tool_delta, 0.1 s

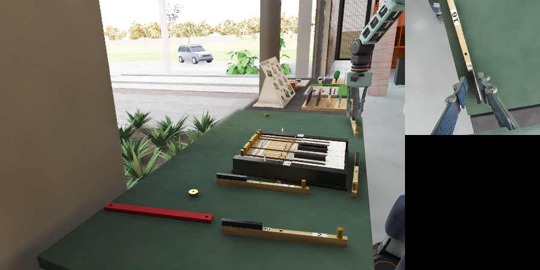R 647 368 1275, 0 100 1, -93 0 36, 26. Base. Camera 405, -2 32 95, 100 5 0

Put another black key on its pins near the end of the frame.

R499500504500500500500 B500500500
